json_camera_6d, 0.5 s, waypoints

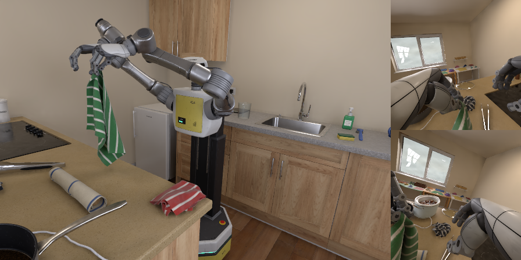R -487 -266 1015, -11 98 -16, -79 -19 -58, 42, tips 14 21 134, 25 80 135, 6 80 136, -11 81 132. L -397 -241 924, -62 71 33, 56 11 82, 0, tips 17 -42 135, 26 -54 136, 6 -52 136, -11 -52 132. Base. Camera 1400, 4 -96 -28
{"right": {"position": [-0.487, -0.266, 1.015], "rotation": [0.601, -0.062, -0.797, -0.791, -0.188, -0.582], "gripper": 0.042, "thumb": [0.014, 0.021, 0.134], "index": [0.025, 0.080, 0.135], "middle": [0.006, 0.080, 0.136], "ring": [-0.011, 0.081, 0.132]}, "left": {"position": [-0.397, -0.241, 0.924], "rotation": [-0.550, -0.692, 0.468, 0.561, 0.109, 0.821], "gripper": 0.000, "thumb": [0.017, -0.042, 0.135], "index": [0.026, -0.054, 0.136], "middle": [0.006, -0.052, 0.136], "ring": [-0.011, -0.052, 0.132]}, "base": [0.000, 0.000, 0.000]}

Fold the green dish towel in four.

{"right": {"position": [-0.532, -0.265, 1.062], "rotation": [0.643, -0.270, -0.717, -0.760, -0.112, -0.640], "gripper": 0.043, "thumb": [0.014, 0.022, 0.134], "index": [0.025, 0.080, 0.135], "middle": [0.006, 0.080, 0.136], "ring": [-0.011, 0.081, 0.132]}, "left": {"position": [-0.393, -0.265, 0.919], "rotation": [-0.680, -0.485, 0.550, 0.561, 0.138, 0.816], "gripper": 0.001, "thumb": [0.019, -0.060, 0.129], "index": [0.022, -0.043, 0.132], "middle": [0.006, -0.047, 0.133], "ring": [-0.011, -0.052, 0.132]}, "base": [0.000, 0.000, 0.000]}
